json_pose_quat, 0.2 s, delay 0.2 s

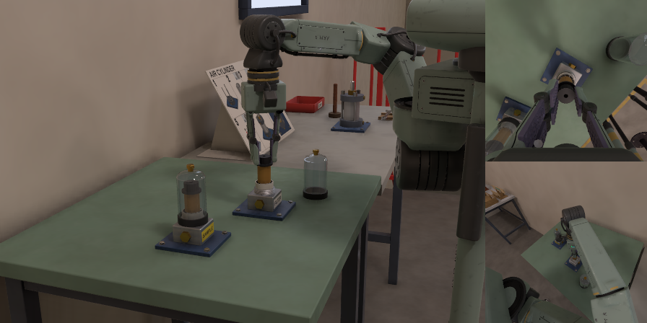R 550 57 125, 0 0 -100, -70 -72 0, 25. Base. Camera -112 980 434, 59 -76 -28, -79 -61 -2
{"arm": {"position": [0.550, 0.057, 0.125], "rotation": [0.000, 0.926, -0.377, -0.002], "gripper": 0.025}, "base": [0.000, 0.000, 0.000]}

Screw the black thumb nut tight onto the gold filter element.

{"arm": {"position": [0.550, 0.058, 0.125], "rotation": [0.000, 0.648, -0.762, -0.001], "gripper": 0.017}}
